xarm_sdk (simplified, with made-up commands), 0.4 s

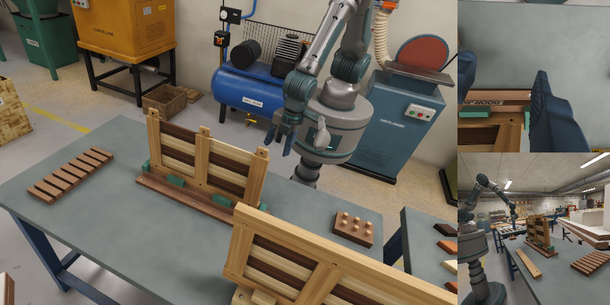R 485 -128 982, -7 5 -100, 30 95 3, 62. Base. Camera 1249 -82 1535, -74 -24 -63, -39 92 10
arm.set_servo_cartesian([484.7, -127.6, 982.2, 178.4, -4.6, 162.8])
arm.set_gripper_position(585)
base.move(0.0, 0.0, 0.0)

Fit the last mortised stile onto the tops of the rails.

arm.set_servo_cartesian([472.1, -210.8, 958.9, 179.2, -3.2, 145.5])
base.move(-0.1, 0.1, 0.0)
